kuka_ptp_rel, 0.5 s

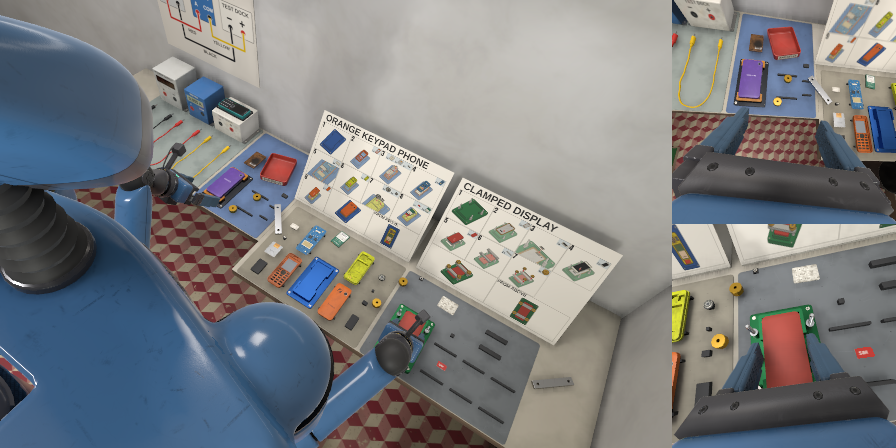R joints 20 -12 115 15 -63 158, 490 -310 843, 67 0 -74, 0 -100 1, 62. L joints 29 -5 138 22 -98 154, 452 329 988, 64 -7 -77, -11 -99 0, 94. Torso joints 672. Base. Camera -21 -325 1879, 54 27 -80, 54 -84 8

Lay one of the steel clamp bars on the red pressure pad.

R: PTP_REL {A1 0.00, A2 0.40, A3 3.22, A4 -0.44, A5 -3.50, A6 1.01}
R: GRIP(65.9)
